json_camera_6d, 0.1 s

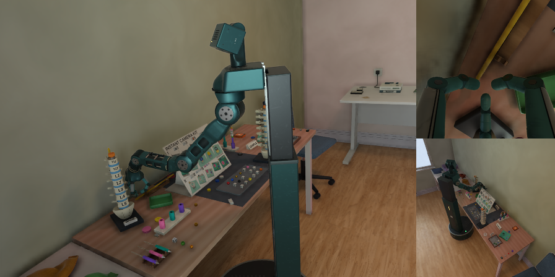R -378 303 1697, 11 93 34, 80 12 -59, 24, tips 0 -20 137, 18 10 136, -17 10 136. Base. Camera 841, -12 -94 -33
{"arm": {"position": [-0.378, 0.303, 1.697], "rotation": [0.591, -0.334, 0.734, 0.800, 0.124, -0.588], "gripper": 0.024, "thumb": [0.000, -0.020, 0.137], "index": [0.018, 0.010, 0.136], "middle": [-0.017, 0.010, 0.136]}, "base": [0.000, 0.000, 0.000]}

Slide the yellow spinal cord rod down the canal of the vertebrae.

{"arm": {"position": [-0.379, 0.307, 1.701], "rotation": [0.592, -0.334, 0.734, 0.800, 0.126, -0.587], "gripper": 0.024, "thumb": [0.000, -0.021, 0.137], "index": [0.018, 0.011, 0.137], "middle": [-0.018, 0.010, 0.136]}, "base": [0.000, 0.000, 0.000]}
